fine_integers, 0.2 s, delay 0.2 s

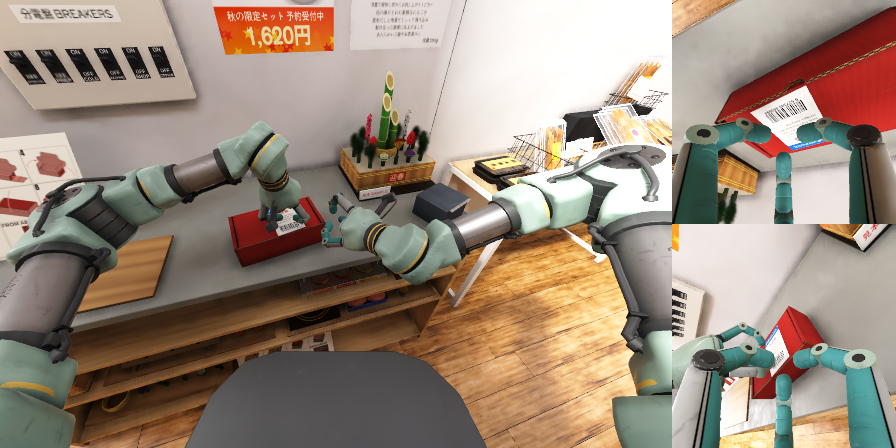R 537 5 134, 77 53 -34, -28 -19 -94, 24, tips 0 -20 133, 17 10 133, -18 10 133. L 587 123 101, 37 -2 -93, -41 89 -18, 31, tips 0 24 133, 20 -12 132, -20 -12 133. Base. Head 0 42. Camera 109 0 500, 74 0 -67, 0 -100 0
53682,548,13360,-17486,9182,-6437,2431,0,-2020,13270,1707,1008,13255,-1783,999,13267,58655,12277,10074,-6344,26952,-1506,3073,0,2365,13265,2040,-1199,13239,-1957,-1166,13276,0,0,0,-15,7315

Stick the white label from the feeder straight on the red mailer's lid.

53373,-141,13871,-17499,9185,-6436,3422,0,-2821,13270,2507,1408,13255,-2483,1399,13267,57603,13300,11959,-6344,26967,-1502,4071,0,3189,13273,2741,-1600,13239,-2757,-1566,13276,9,2,-4,-13,7315
